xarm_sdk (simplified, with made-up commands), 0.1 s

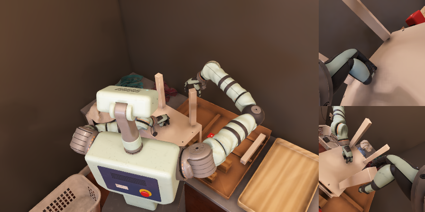R 504 -111 491, 1 -1 -100, 35 94 -1, 67, tips 13 -1 104, 18 79 105, 4 79 105. L 473 35 243, 35 -23 -91, -75 52 -42, 0, tips 18 -37 68, 14 -42 105, 5 -37 62. Base. Camera -488 -314 1373, 67 27 -69, 29 -95 -9
right.set_servo_cartesian([503.9, -111.3, 490.8, -179.7, 0.4, 159.3])
right.set_gripper_position(704)
right.move_thumb(12.9, -0.5, 104.4)
right.move_index(17.7, 79.0, 105.3)
right.move_middle(3.7, 78.7, 105.3)
left.set_servo_cartesian([473.4, 35.4, 243.2, -155.3, 0.2, -124.5])
left.set_gripper_position(0)
left.move_thumb(17.7, -37.2, 67.5)
left.move_index(14.1, -42.0, 105.1)
left.move_middle(5.3, -36.8, 62.3)
base.move(0.0, 0.0, 0.0)

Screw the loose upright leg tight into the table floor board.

right.set_servo_cartesian([505.5, -110.4, 488.3, -180.0, 0.0, 184.8])
right.set_gripper_position(707)
right.move_thumb(12.9, -0.7, 104.7)
right.move_index(17.8, 78.7, 105.3)
right.move_middle(3.7, 78.8, 105.2)
left.set_servo_cartesian([475.6, 35.5, 234.0, -156.0, 0.3, -124.4])
left.move_thumb(17.8, -37.3, 67.1)
left.move_index(12.2, -47.6, 105.9)
left.move_middle(4.4, -36.4, 62.3)
base.move(0.0, -0.3, 0.0)
